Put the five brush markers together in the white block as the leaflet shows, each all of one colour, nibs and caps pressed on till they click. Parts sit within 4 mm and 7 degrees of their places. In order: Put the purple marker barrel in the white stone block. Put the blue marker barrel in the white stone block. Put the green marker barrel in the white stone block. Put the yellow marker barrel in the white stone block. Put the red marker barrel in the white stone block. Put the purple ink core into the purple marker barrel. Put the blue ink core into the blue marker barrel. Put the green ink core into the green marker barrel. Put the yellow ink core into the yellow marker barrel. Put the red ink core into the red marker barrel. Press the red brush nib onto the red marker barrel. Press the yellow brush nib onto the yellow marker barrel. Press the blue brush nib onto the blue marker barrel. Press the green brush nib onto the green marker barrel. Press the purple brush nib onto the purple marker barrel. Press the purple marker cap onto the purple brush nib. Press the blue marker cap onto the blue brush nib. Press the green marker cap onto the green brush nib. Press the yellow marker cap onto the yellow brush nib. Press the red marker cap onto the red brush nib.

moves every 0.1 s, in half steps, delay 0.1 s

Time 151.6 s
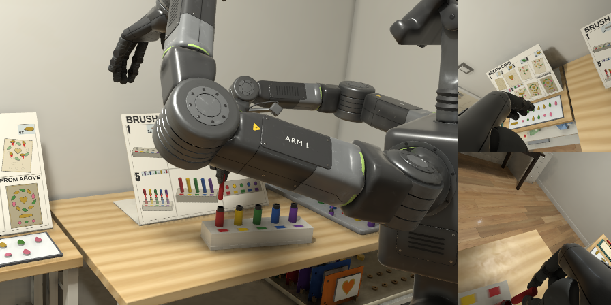C515 R500593551499600496456496410000t515535624i516557626m507545563r490542556l478541551e584547594 L464531491500600500582500443096t515512623i521394624m504394625r487393622l472396602e491534418

hold
hold
hold
R506498502
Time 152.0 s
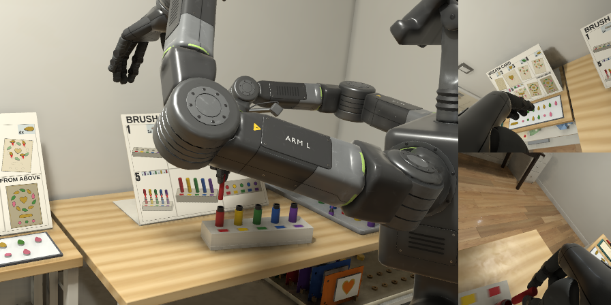C515 R500593551499600496456496410000t515535624i516557626m507545563r490542556l478541551e584547594 L464531491500600500582500443096t515512623i521394624m504394625r487393622l472396602e491534418

hold
hold
R504498500
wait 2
R504500500
R504502502
